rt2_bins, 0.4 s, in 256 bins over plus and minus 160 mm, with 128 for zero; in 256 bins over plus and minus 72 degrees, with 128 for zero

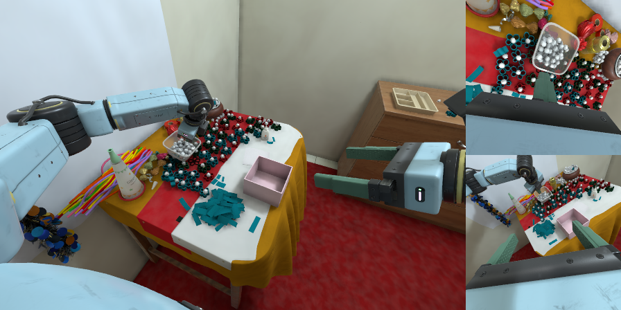R 381 -37 345, 29 82 -49, 91 -40 -13, 110. L 527 394 158, 18 40 -90, 97 10 24, 0. Camera 97 34 584, 67 30 -68, 41 -91 0

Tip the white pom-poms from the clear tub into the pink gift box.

0 128 128 128 128 128 128 0 125 132 122 130 128 128 185
